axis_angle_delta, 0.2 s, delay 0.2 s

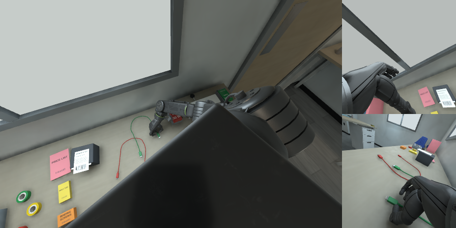R 369 -152 14, -35 6 -93, 16 99 0, 16, tips 14 20 91, 14 59 92, 5 37 62, -8 34 56, -18 33 50. L 466 326 587, 0 0 -100, -100 0 0, 81, tips 13 10 103, 18 -89 104, 3 -90 105, -11 -90 102, -24 -88 86. Base. Head -40 62. Camera 102 -40 807, 36 -30 -88, -64 -77 0

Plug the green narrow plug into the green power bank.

right position: -0.6 0.2 -1.0; rotation: -0.08 0.21 -0.97 0.3; gripper: 1.6; thumb: 0.0 0.0 0.0; index: 0.0 0.0 0.0; middle: 0.0 0.0 0.0; ring: -0.1 0.0 0.0; little: 0.0 0.0 0.1
left position: 0.0 0.0 0.0; rotation: 0.60 -0.80 0.01 0.1
base: 0.0 0.0 0.0
head: 0.1 0.0
